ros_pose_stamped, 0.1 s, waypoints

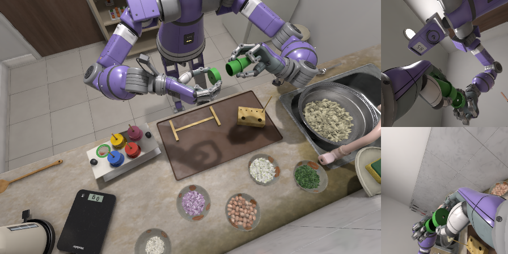R 473 -75 399, -17 98 0, 98 17 -9, 42, tips 15 18 124, 24 75 125, 6 75 125, -10 43 55. L 458 14 399, 13 -99 1, 86 11 -50, 33, tips 15 -22 124, 24 -70 125, 7 -70 125, -10 -43 56. Base. Camera 814 -256 855, -42 13 -90, 34 94 -2
right_pose: {position: {x: 0.4734, y: -0.0746, z: 0.3992}, orientation: {x: -0.478, y: -0.520, z: -0.429, w: 0.563}}
right_gripper: {position: 0.0424}
right_thumb: {thumb_x: 0.0153, thumb_y: 0.0175, thumb_z: 0.1243}
right_index: {index_x: 0.0242, index_y: 0.0752, index_z: 0.1250}
right_middle: {middle_x: 0.0059, middle_y: 0.0746, middle_z: 0.1250}
right_ring: {ring_x: -0.0099, ring_y: 0.0429, ring_z: 0.0554}
left_pose: {position: {x: 0.4581, y: 0.0135, z: 0.3992}, orientation: {x: 0.313, y: 0.629, z: -0.591, w: 0.396}}
left_gripper: {position: 0.0330}
left_thumb: {thumb_x: 0.0149, thumb_y: -0.0221, thumb_z: 0.1239}
left_index: {index_x: 0.0240, index_y: -0.0703, index_z: 0.1253}
left_middle: {middle_x: 0.0066, middle_y: -0.0700, middle_z: 0.1251}
left_ring: {ring_x: -0.0098, ring_y: -0.0427, ring_z: 0.0557}
base: {forward: 0.0000, left: 0.0000, turn_left: 0.000}

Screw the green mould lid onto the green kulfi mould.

right_pose: {position: {x: 0.4734, y: -0.0748, z: 0.3986}, orientation: {x: -0.478, y: -0.523, z: -0.430, w: 0.560}}
right_gripper: {position: 0.0280}
right_thumb: {thumb_x: 0.0178, thumb_y: 0.0492, thumb_z: 0.1152}
right_index: {index_x: 0.0212, index_y: 0.0572, index_z: 0.1210}
right_middle: {middle_x: 0.0055, middle_y: 0.0589, middle_z: 0.1201}
right_ring: {ring_x: -0.0098, ring_y: 0.0425, ring_z: 0.0557}
left_pose: {position: {x: 0.4588, y: 0.0044, z: 0.3991}, orientation: {x: 0.226, y: 0.659, z: -0.640, w: 0.323}}
left_gripper: {position: 0.0180}
left_thumb: {thumb_x: 0.0174, thumb_y: -0.0512, thumb_z: 0.1149}
left_index: {index_x: 0.0215, index_y: -0.0535, index_z: 0.1204}
left_middle: {middle_x: 0.0060, middle_y: -0.0553, middle_z: 0.1196}
left_ring: {ring_x: -0.0098, ring_y: -0.0419, ring_z: 0.0565}
base: {forward: 0.0000, left: 0.0004, turn_left: 0.000}
